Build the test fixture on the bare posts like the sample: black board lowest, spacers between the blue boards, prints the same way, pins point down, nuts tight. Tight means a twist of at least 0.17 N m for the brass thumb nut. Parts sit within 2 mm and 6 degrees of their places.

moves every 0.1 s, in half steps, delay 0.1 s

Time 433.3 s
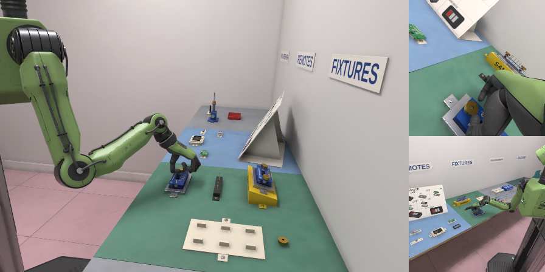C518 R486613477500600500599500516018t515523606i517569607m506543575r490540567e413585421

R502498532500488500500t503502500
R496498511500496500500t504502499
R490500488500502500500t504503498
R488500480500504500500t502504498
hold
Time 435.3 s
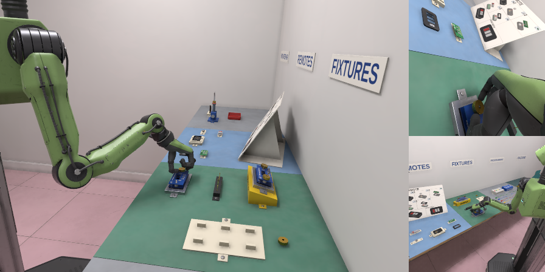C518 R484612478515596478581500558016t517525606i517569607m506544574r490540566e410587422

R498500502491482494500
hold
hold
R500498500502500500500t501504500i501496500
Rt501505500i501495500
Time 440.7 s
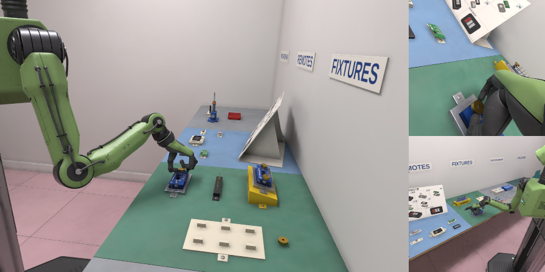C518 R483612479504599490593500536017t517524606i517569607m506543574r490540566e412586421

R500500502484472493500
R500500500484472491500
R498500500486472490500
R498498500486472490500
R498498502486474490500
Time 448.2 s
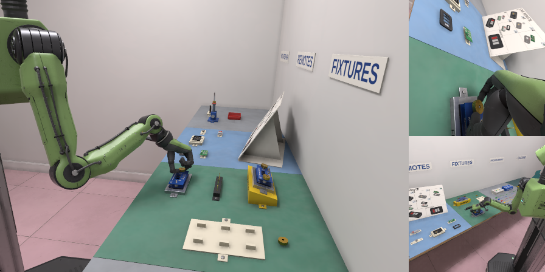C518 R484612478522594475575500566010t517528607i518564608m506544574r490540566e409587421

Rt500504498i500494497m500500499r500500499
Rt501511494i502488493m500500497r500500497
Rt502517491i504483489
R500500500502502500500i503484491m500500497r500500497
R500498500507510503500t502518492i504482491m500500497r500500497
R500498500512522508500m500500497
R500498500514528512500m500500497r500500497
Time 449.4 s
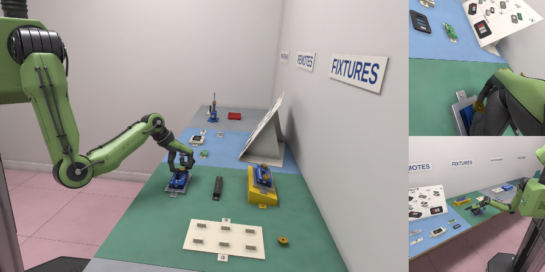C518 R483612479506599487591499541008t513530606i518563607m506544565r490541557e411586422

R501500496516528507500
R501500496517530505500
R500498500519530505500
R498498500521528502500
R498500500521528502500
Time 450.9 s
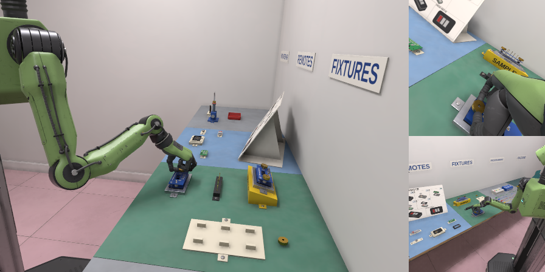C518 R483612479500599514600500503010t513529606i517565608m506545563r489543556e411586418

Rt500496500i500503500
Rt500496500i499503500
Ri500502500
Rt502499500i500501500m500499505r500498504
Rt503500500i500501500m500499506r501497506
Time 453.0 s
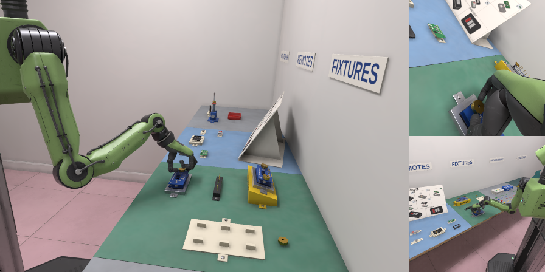C518 R483612479504599490593500537016t517525606i517569608m506544574r490540566e412586422

R500500502484472493500
R498500500484472493500
R500498502484472491500
R498500502486472490500
R498500502488474490500
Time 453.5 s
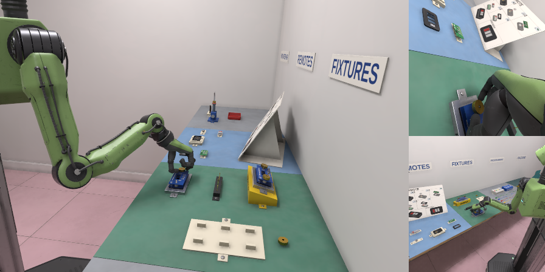C518 R484612478516596478581500559016t517525606i517569608m506544574r490540566e410587421

R498500500493484493500
hold
hold
R500500500500500500500
Rt501504500i501496500
R502500500498500500500t501505500i501495500
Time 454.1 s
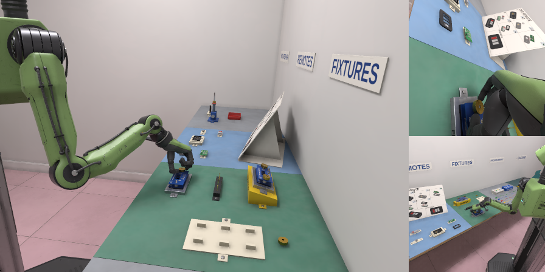C518 R484612478522594476575499566016t517525606i517569608m506544574r490540566e409587421

Ri501495500
Ri500495500
Rt500501499i500497499
Rt500508496i501490495m500500498r500500498
Rt501516492i503485491m500500497r500500497
Rt502517492i504484491m500500497
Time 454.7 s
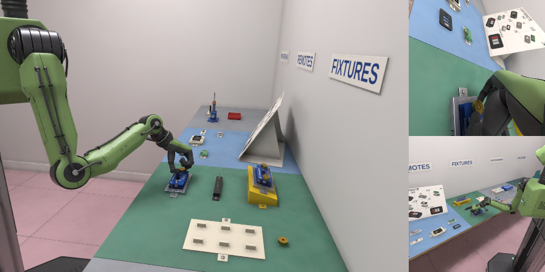C518 R484612478522594475575500566009t517529606i518563607m506544572r490540564e409587421

Rt502519492i503482491m500500497r500500497
R498498502505510505500m500500497r500500497
R498500500510522508500i495484492m500500497
R502500500514528510500t504519490i497484491m500500497r500500497
R502500498514528510500
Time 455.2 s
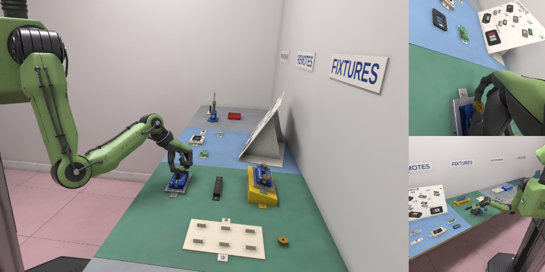C518 R484612479516596478581500559007t515530607i524561607m506544568r490540561e410587422

R502500498516528509500t506517491i499485492m500500497r500501497
R502500498516530509500t506517490m500500497
R502500498517530507500i499484492r500501498
R500500500517530507500t507517490i493486492m500501498r500501498
R502500500517530505500t507516491r500501499
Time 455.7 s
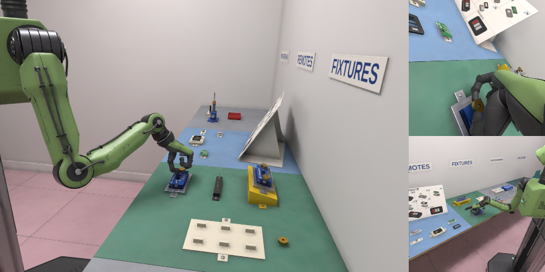C518 R483612479504599491594500535006t514531606i527561607m506544564r490542557e411586421

R504500499517530505500t508515492r500501499
R502500498517528505500t508515491i502485492r500501500
R502500498519530505500i503485493
R502500498521530502500t507515491i503486493r500501500
R502500498521528502500i501485492
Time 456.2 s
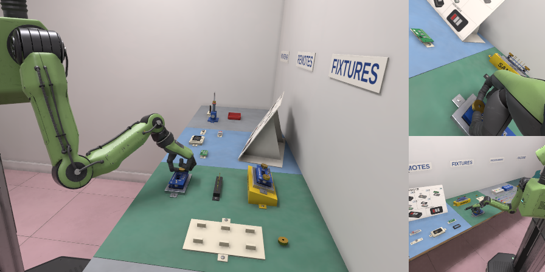C518 R483612480499600507599500511008t519531606i519563608m506545563r490543556e411586420

R501500496513518502500
hold
hold
R498500490500502500500t497513494i502488494
Rt496512494
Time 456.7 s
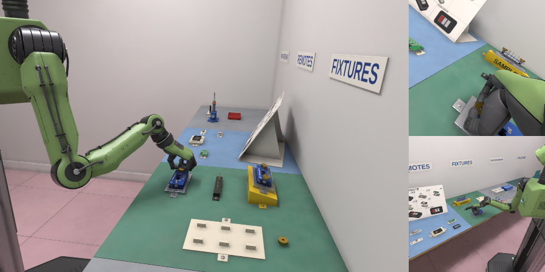C518 R483612480500599513600500503005t524532606i518561607m506545563r490543556e411586419

Rt496511494i502489494
R499500496500500500500t496510495i502490495 B500500500
hold
Rt495510495i502489494
hold
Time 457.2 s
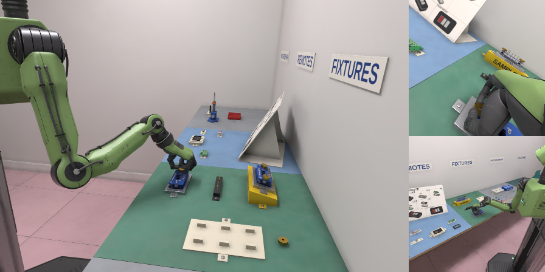C518 R483612480500599513600500503006t524531606i518560608m506545563r490543556e411586419

Rt498509496i502491495
Rt499504498i501496498
Rt501500500i500501500
Rt500498500i499502500
Rt499496501i499503500
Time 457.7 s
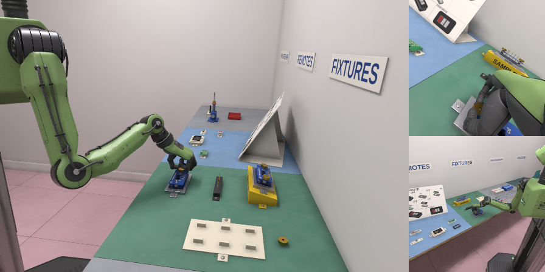C518 R483612480500599513600500503008t526530607i518562608m506545563r490543556e411586419

Rt499496500i500503499
Rt496494500i499507499m500499504r500498504
Rt495494500m500498507r500497506
R500500502t493498499i499503500m500498507r500497507
Rt496501499m500500506r500499506
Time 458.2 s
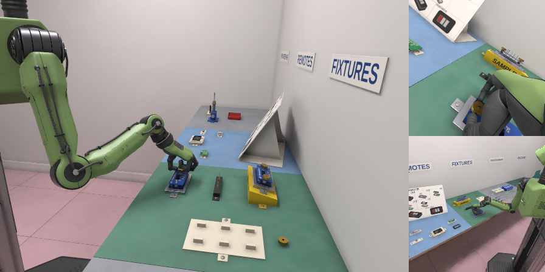C518 R483612480500599513600500503019t521522607i517569607m506543568r490541560e411586419

Rt497502499m500501504
Rm500501503
Rt499501500r500500501
Rm500500501r500500501
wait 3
R498500498
R497500494496500501500
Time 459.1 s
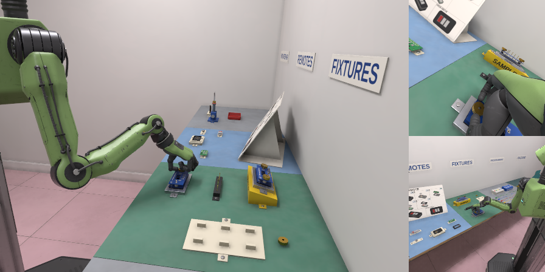C518 R483612480500599513600500503016t517525606i517569608m506544574r490540566e411586419

R499500496490490500500
R500500500484480499500
R500500502480474500500
R500500502479472498500
R500500500481472497500
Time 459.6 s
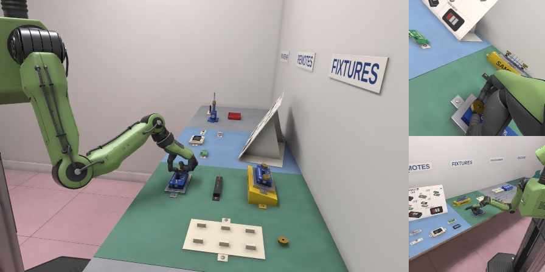C518 R483612479499600503599500514016t517525606i517569608m506544574r490540566e412586420

R500500500483472495500
R500498502483472495500
R500500502483472495500
R498500502484472493500
R498500502484472493500
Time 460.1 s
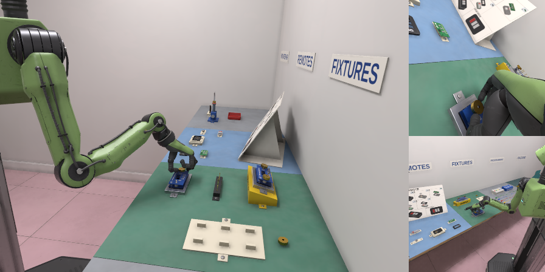C518 R484612478505599486591501541016t517525606i517569608m506544574r490540566e412586422

R498498502486472492500
R500500502486472490500
R500500500486472490500
R500500500486474490500
R500500500491482494500
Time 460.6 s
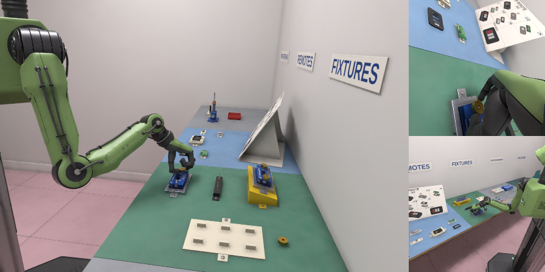C518 R484612478518595476578500562016t517525606i517569608m506544574r490540566e410586421

R498500500495492497500
hold
hold
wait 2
R500500502502500500500t501505500i501495500
hold
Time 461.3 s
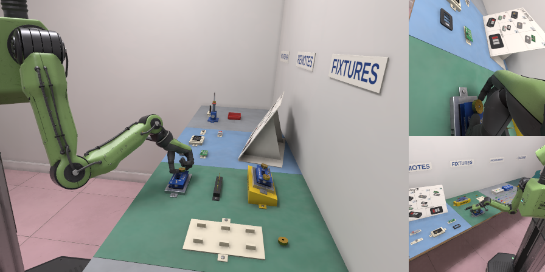C518 R484612478522594475575500566015t517525606i517568608m506544574r490540566e410587421

R498500502i501495500
Rt499498500i500495500
Rt500502498i500496498r500500499
Rt501508496i502492495m500500497r500500497
Rt501513495i502489494
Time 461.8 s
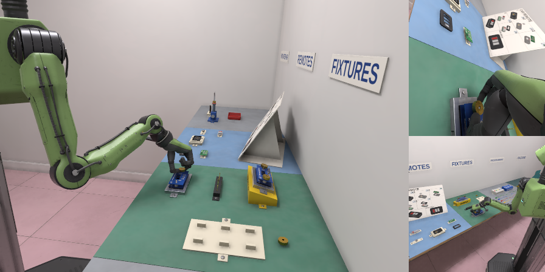C518 R484612479522594475575500566010t517528606i518563607m506544573r490540565e409587421

R500500500502502500500m500500497r500500497
R500498500507512505500t501509498i501491497m500500497r500500497
R500498500510522508500t501505499i501495499m500500497
R502500498514528510500i501494498m500500497r500500497
R502500498514528510500m500500497r500501497
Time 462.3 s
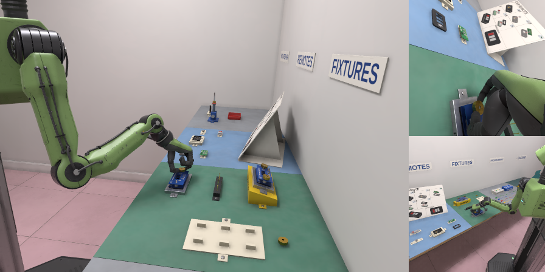C518 R484612479516596478581500559009t517529607i518563608m507544569r490540561e410587422

R500500500514528510500m500500497
R500500500516528509500m500500497r500501497
R500500500517528507500
R502500498517528505500t501506497i501493497m500501498r500501498
R502500498517528505500t501507496i501492496
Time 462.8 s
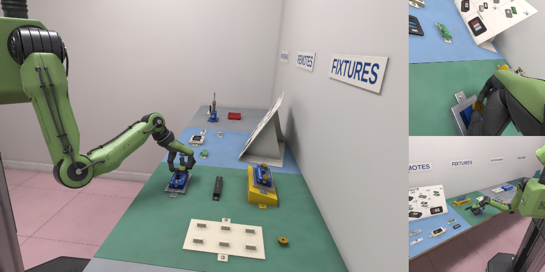C518 R483612479504600491594499535009t517529607i518563608m507544564r490542556e412586421

R500500498517528505500t502509496i502491496r500501499
R500500498517528505500t502510495i502490495m500501499
R500500498519528505500t503511495i502489495
R500500498521530502500t504512494i502488494
R500500498521528502500
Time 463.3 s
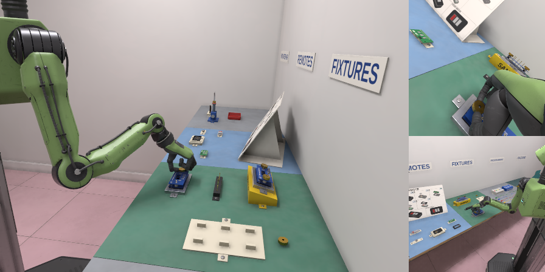C518 R483612480500600508599500510009t516530606i519563607m506545563r490543555e411586419

R501500496513518502500
hold
hold
hold
R500500500500500500500
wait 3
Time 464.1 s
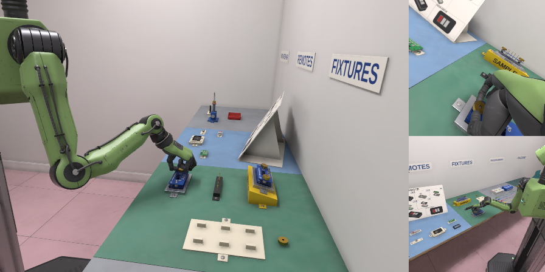C518 R483612480500599514600500503008t518530606i520562607m506545563r490543555e411586419

Rt501507497i500493497
Rt500501500i500499500
Rt500499500i500501500
Rt500497500i500502500
Rt500496500i500503499
Rt500496499i500503499
Rt499497499
Ri499502500m500499504r500499503
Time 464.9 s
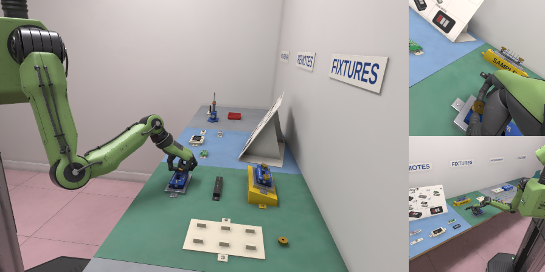C518 R483612480500599514600500502015t518526607i519566607m506545563r490543555e411586419

Rm500499506r500498506
Rt500500501i498501501r500498508
Rm500500506r500498506
Rm500500505r500499505
Rm500499505
